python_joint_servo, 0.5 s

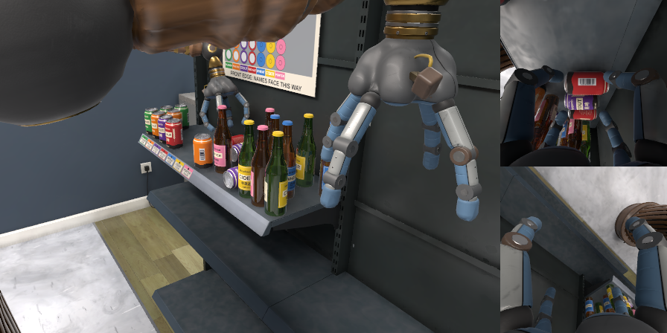R joints 93 91 -78 105 94 -101 -78, 504 -646 298, 0 0 -100, 0 100 0, 195, tips 0 -110 179, 109 0 179, 0 109 179, -109 0 179. L joints 46 85 -98 77 104 -71 -103, 799 259 110, 2 -33 -94, 65 72 -24, 107, tips 0 64 179, 64 0 179, 0 -63 179, -64 0 179. Torso joints 512. Base. Camera 81 -921 502, 53 76 -38, 82 -57 1
right.servo_j([1.631, 1.583, -1.370, 1.838, 1.635, -1.760, -1.357])
right.gripper.move(0.195)
right.move_thumb(0.000, -0.110, 0.179)
right.move_index(0.109, 0.000, 0.179)
right.move_middle(0.000, 0.109, 0.179)
right.move_ring(-0.109, 0.000, 0.179)
left.servo_j([0.801, 1.484, -1.707, 1.340, 1.811, -1.232, -1.795])
left.gripper.move(0.107)
left.move_thumb(0.000, 0.064, 0.179)
left.move_index(0.064, 0.000, 0.179)
left.move_middle(0.000, -0.063, 0.179)
left.move_ring(-0.064, 0.000, 0.179)
torso.move(0.512)
base.move(0.000, 0.000, 0.000)

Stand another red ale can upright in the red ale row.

right.servo_j([1.631, 1.582, -1.370, 1.836, 1.636, -1.760, -1.358])
left.servo_j([0.794, 1.461, -1.711, 1.335, 1.788, -1.208, -1.790])
left.move_middle(0.000, -0.064, 0.178)
left.move_ring(-0.063, 0.000, 0.178)
